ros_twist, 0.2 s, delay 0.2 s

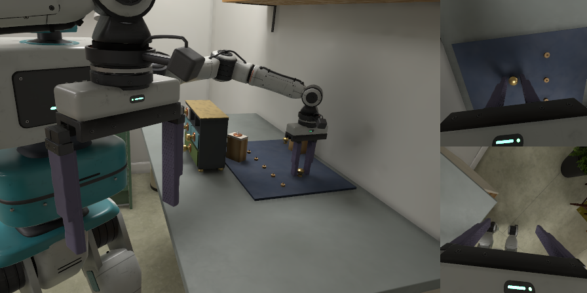R 429 -96 261, 0 0 -100, 0 -100 0, 128. L 309 677 27, 0 0 -100, -51 -86 0, 37. Base. Camera 735 -311 497, -58 73 -36, 77 63 6

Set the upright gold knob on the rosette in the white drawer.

right_twist: {linear: {x: 0.000, y: 0.000, z: 0.000}, angular: {x: 0.00, y: 0.00, z: 0.00}}
right_gripper: {position: 0.128}
left_twist: {linear: {x: 0.000, y: 0.000, z: 0.000}, angular: {x: 0.00, y: 0.00, z: 0.00}}
left_gripper: {position: 0.012}
cmd_vel: {linear: {x: 0.000, y: 0.000}, angular: {z: 0.00}}
